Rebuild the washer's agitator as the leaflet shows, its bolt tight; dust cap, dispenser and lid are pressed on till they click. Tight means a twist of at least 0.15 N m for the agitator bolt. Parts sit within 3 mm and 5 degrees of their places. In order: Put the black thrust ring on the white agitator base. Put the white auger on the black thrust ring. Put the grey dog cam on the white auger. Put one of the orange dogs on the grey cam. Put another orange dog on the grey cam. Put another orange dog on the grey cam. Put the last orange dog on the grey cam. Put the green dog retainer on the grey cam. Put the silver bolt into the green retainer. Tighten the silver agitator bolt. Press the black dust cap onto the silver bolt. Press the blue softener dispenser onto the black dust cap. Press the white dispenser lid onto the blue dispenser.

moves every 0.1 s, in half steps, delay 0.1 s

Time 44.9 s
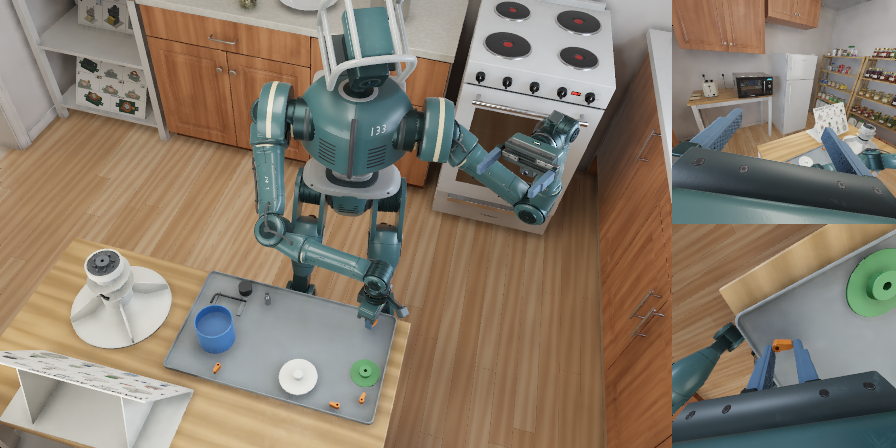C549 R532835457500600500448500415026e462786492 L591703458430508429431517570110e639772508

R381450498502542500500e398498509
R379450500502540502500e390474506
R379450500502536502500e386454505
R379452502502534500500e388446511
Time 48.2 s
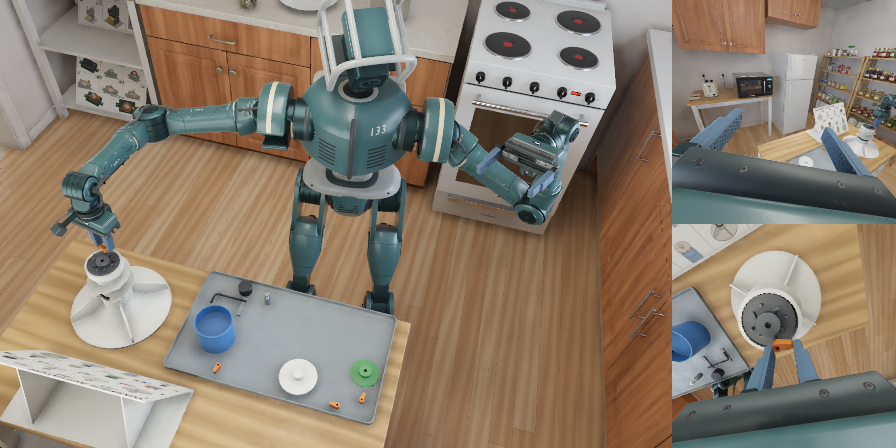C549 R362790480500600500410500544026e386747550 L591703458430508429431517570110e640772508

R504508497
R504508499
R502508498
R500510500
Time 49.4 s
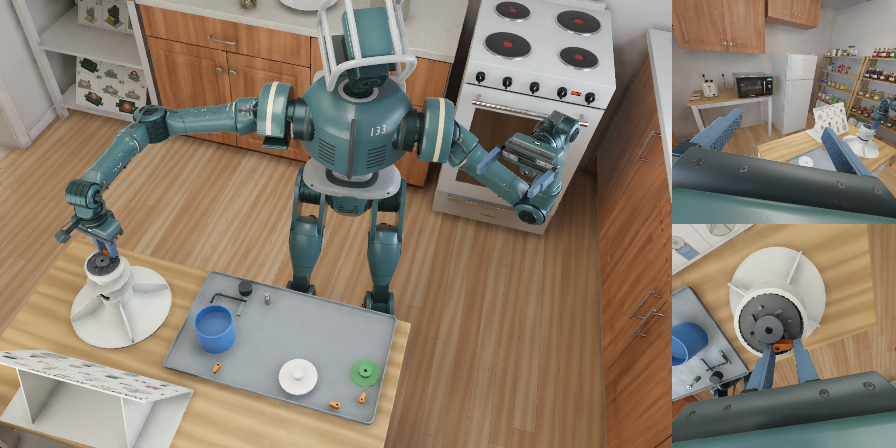C549 R363795479501600500410501544026e386748550 L591703458430508429431517570110e640772508

R500506500
hold
R500506500502500500510
hold
R500502500
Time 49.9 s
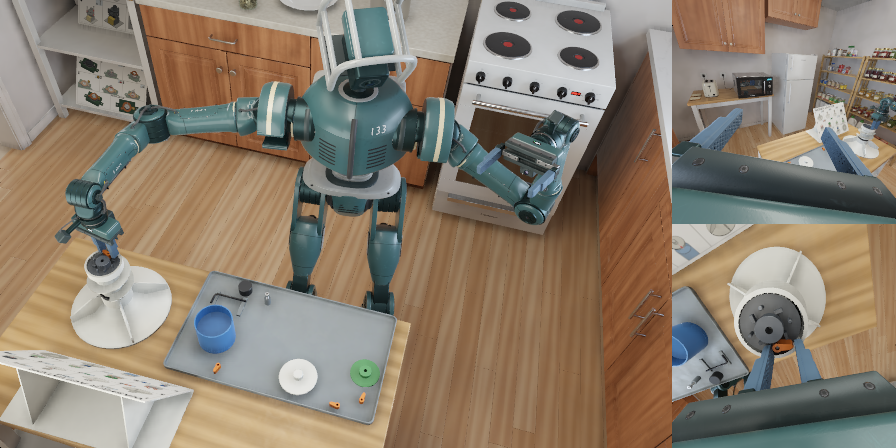C549 R364795479501600500410500543036e386748550 L591703458430508429431517570110e640772508

R498500502
R498494502
R500476500
R502458500496500501500
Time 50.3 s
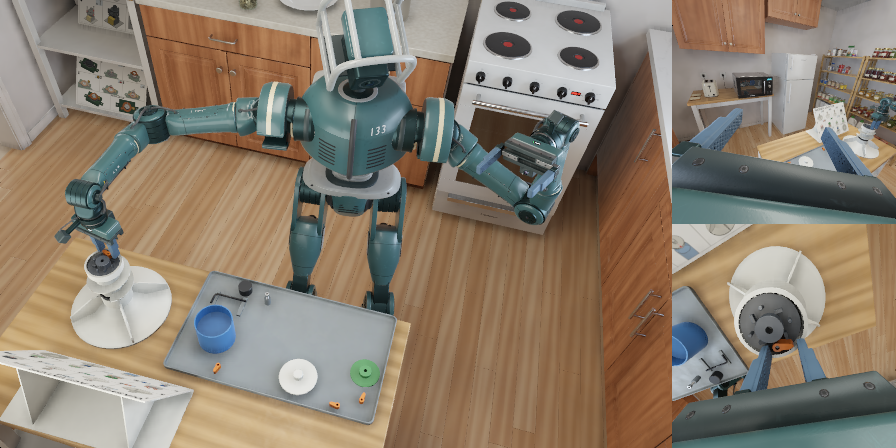C549 R363794479501600501410500544036e386748550 L590703458430508429431517570110e640772508

R500456502478506511500
R497464506461512521500
R501466510452516526500
R503466510452514526500e516446611
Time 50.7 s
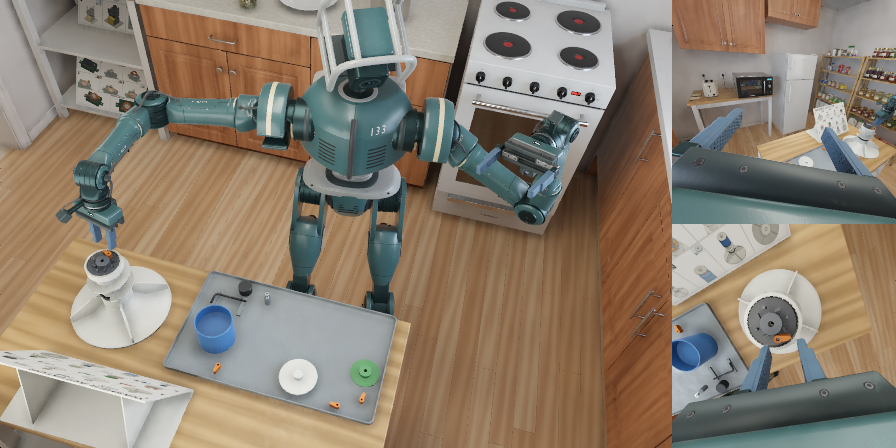C549 R363785480487597478414500550036e386740565 L590703458430508429431517570110e640772508

R505474511461512523500
R503484508472508516500
R501494504485504508500
R500498502
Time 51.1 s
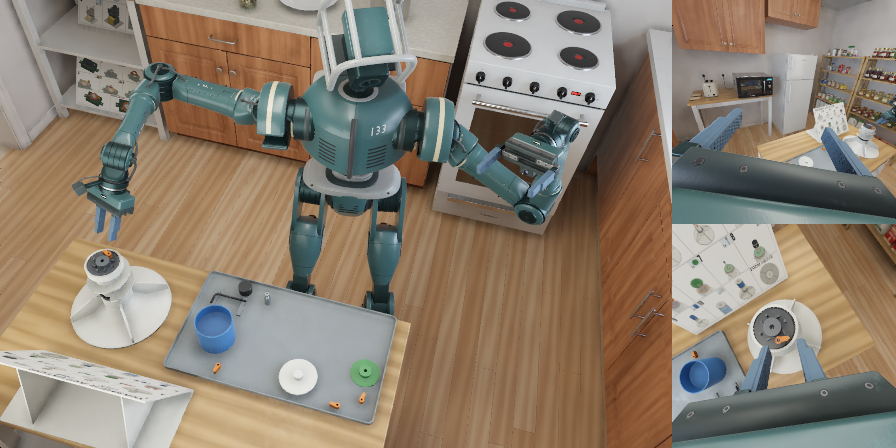C549 R364781482473587459417500556036e389734579 L591703458430508429431517570110e639772508

hold
R500500500500500500500
hold
B500500501
B500500507
B501501520
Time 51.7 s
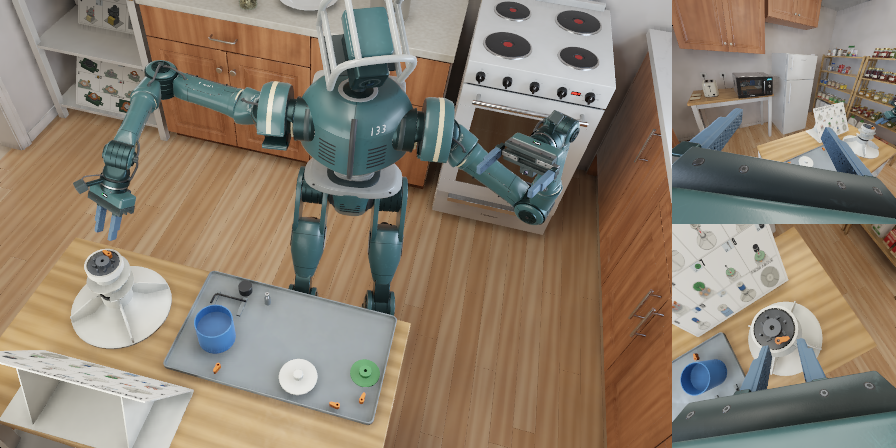C549 R364781482473587459417500556036e389733578 L591703458430508429431517570110e640772509

B502502535
B502503548
B502504559
B503505567
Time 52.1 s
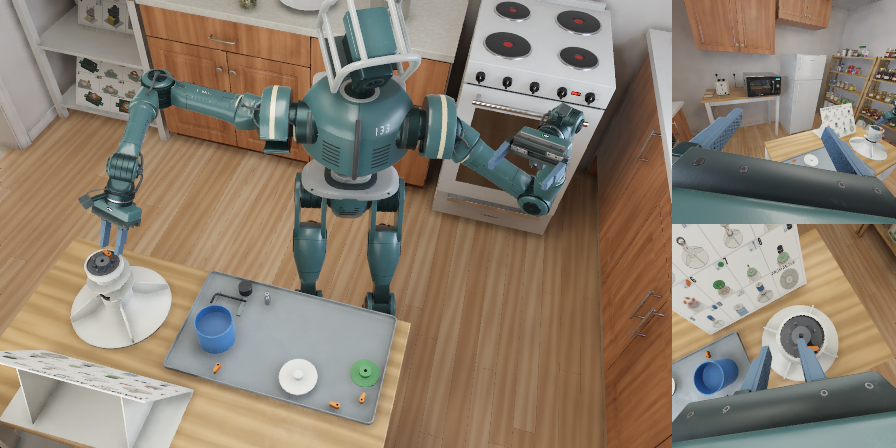C549 R375781464478587456411500546036e390733560 L603703466438508422423517562110e647772524

B503505573
B503505576
B503505576
B503505572
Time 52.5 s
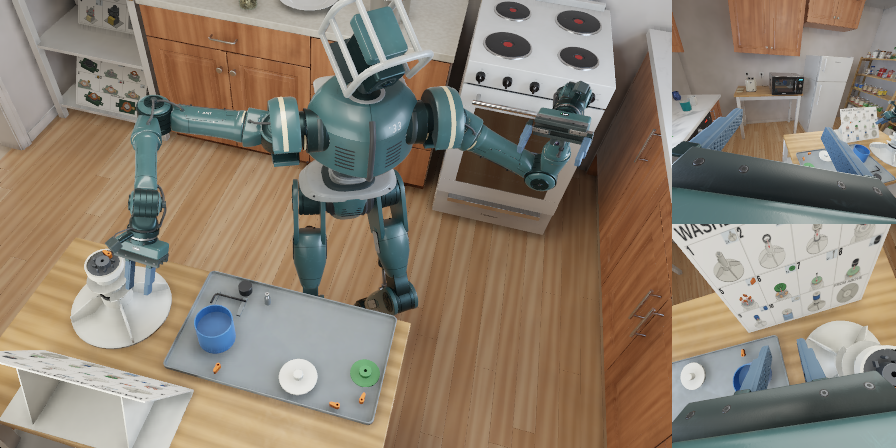C549 R401781434487587453404500526036e395734530 L623703484456508410412517544110e654772551

B503504566
B502503556
B502503545
B501502532
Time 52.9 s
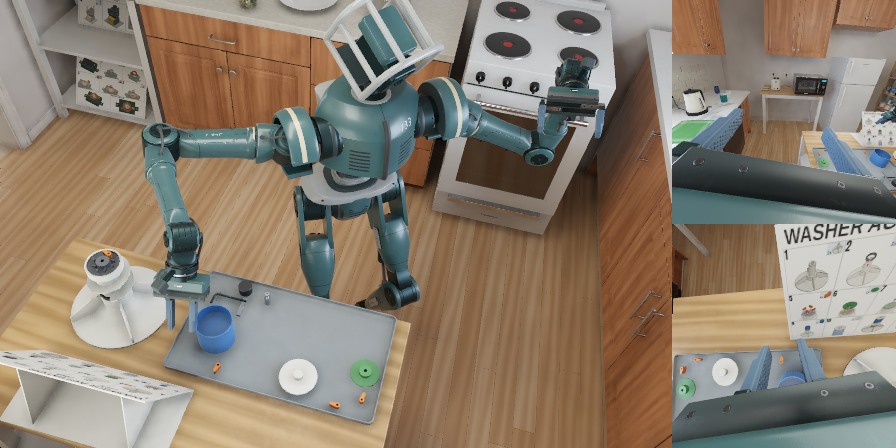C549 R428781413496587451400500508036e404734508 L638703503473508404405517527110e656772572

B501501517
hold
hold
hold
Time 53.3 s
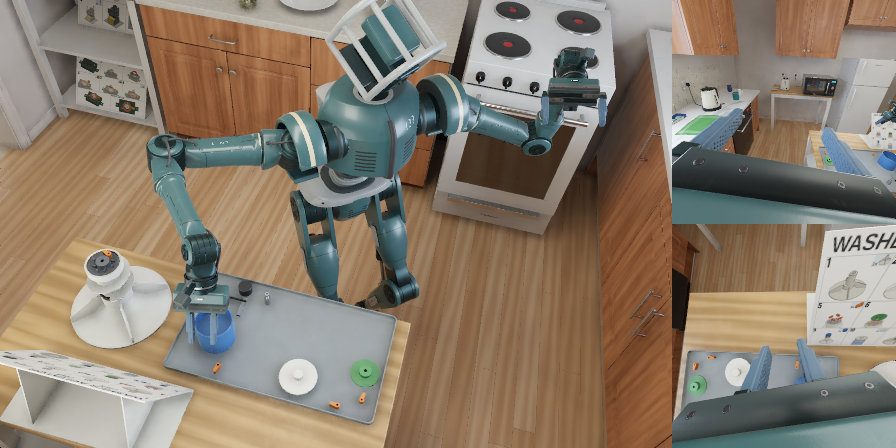C549 R436781408498587451400500504036e406733504 L641703508478508403404517523110e656772576

hold
hold
hold
R501510504506484501497
R503522510514466500500
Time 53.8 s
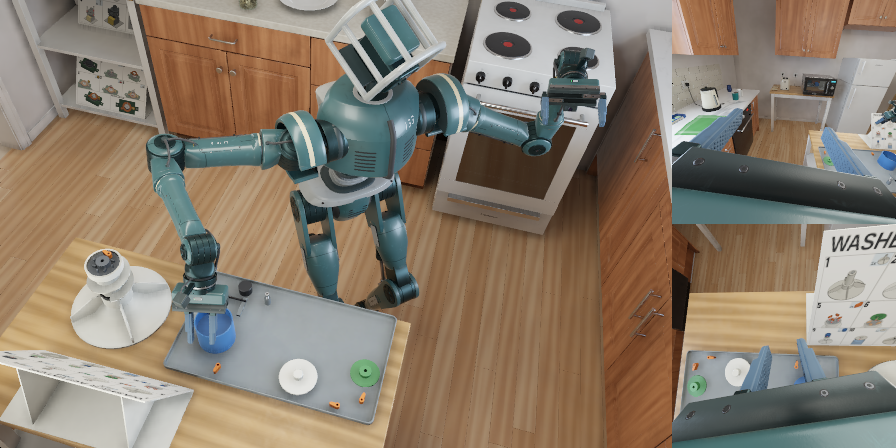C549 R436781409499587451400500503036e406733504 L641703508478508403404517523110e656772576

R502550518522448503500
R501576524526436505500
R500600528527430510500
R498616532527428512500
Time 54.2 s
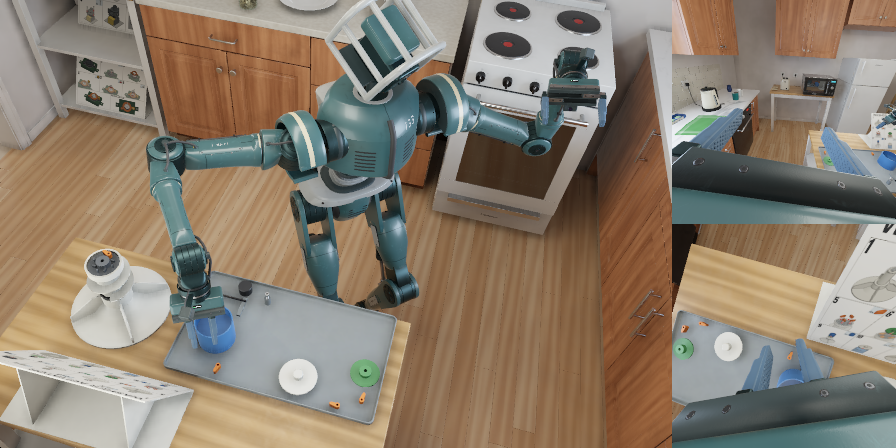C549 R436794413512594468407500464033e407735500 L641703508478508403404517523110e656772576

R496626534524426515500
R494626533522426519500
R494614531517428522500
R492598527515434522500
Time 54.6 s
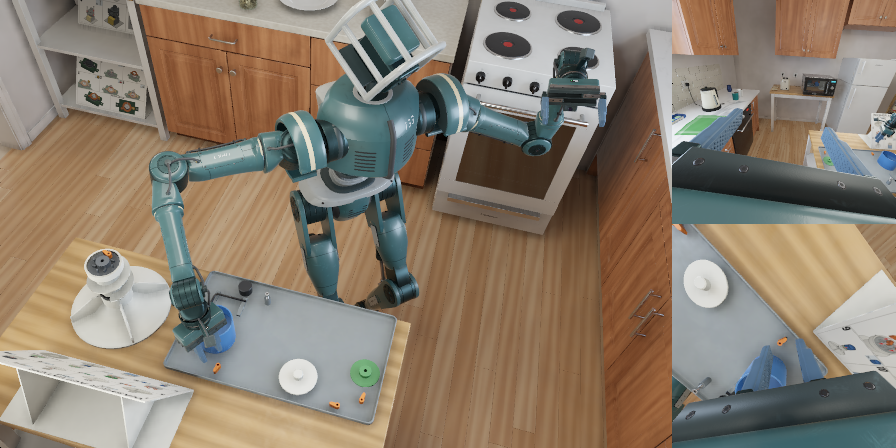C549 R435820419511599491438500422033e410741491 L641703508478508403404517523110e656772576

R491576521510448517500
R494554515506464513500
R497528510503480508500
hold
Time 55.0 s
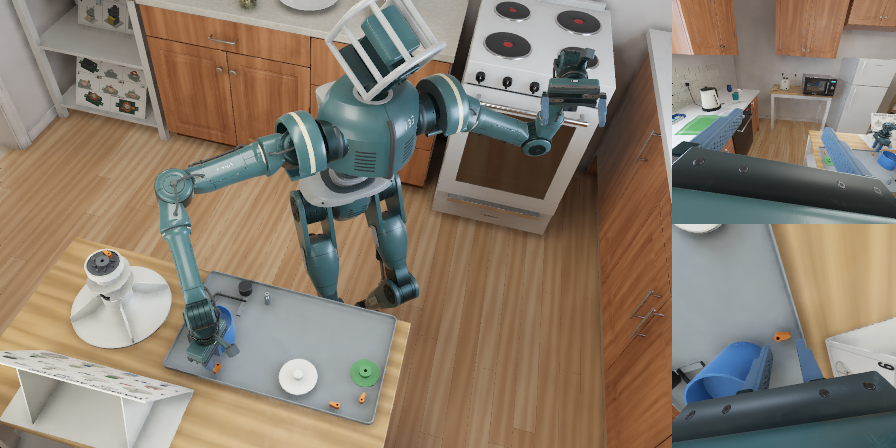C549 R434834423501600500468500405033e413746487 L641703508478508403404517523110e656772576

hold
hold
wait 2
R498510500
R498522502500502500500
